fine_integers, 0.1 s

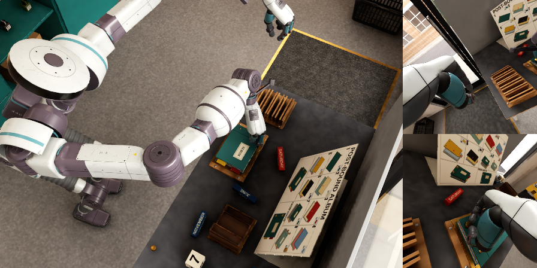R 820 138 907, 0 0 -100, 42 -91 0, 1, tips 18 42 134, 27 71 135, 9 56 79. L 818 475 1124, -1 -1 -100, -97 26 0, 2, tips 21 -41 153, 24 -74 155, 9 -54 92. Base. Camera 845 -683 2372, -14 47 -87, 97 25 -1
81994,13770,90736,30645,6823,-35,98,1835,4208,13358,2710,7080,13506,862,5611,7895,81847,47534,112406,19099,-24822,41,238,2132,-4129,15277,2382,-7428,15522,896,-5386,9239,0,0,0

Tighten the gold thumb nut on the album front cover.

82057,14206,90744,30995,4916,-89,0,2890,6014,12375,3056,5474,12561,861,5563,7948,81940,47612,112335,19091,-24812,60,245,2178,-4056,15329,2384,-7422,15522,897,-5387,9252,14,9,1
